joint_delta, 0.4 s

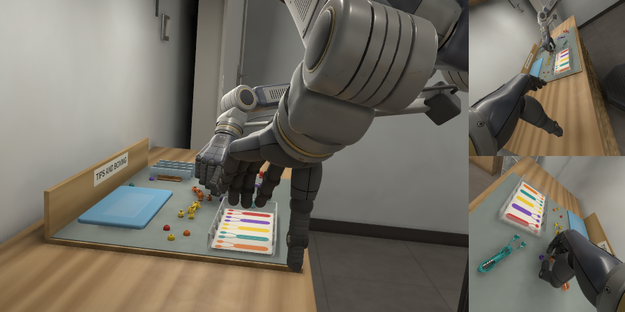R joints 49 70 -97 90 96 -51 -43, 472 -90 21, 1 5 -100, 24 97 5, 7, tips 17 31 106, 18 63 108, 6 43 74, -10 40 66, -21 39 60. L joints 15 107 113 90 -95 -115 -165, 350 393 145, 8 -18 -98, -40 89 -20, 96, tips 15 12 123, 21 -106 124, 4 -106 125, -13 -107 122, -28 -104 102. Torso joints 509. Base. Camera 352 852 313, 10 -97 -21, -99 -11 8

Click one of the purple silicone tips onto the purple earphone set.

R501498499500498501499501i500500500m500500500r500500499l501500499 B500500500
